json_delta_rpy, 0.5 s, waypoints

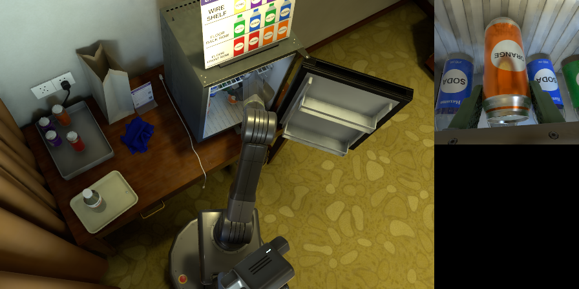R 685 -57 918, 54 34 -77, -54 84 0, 54. Base. Camera -166 204 2343, 38 -10 -92, -6 -99 9

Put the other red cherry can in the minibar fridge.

{"arm": {"position": {"x": -23.1, "y": -14.8, "z": 0.8}, "grip": 0.59}}
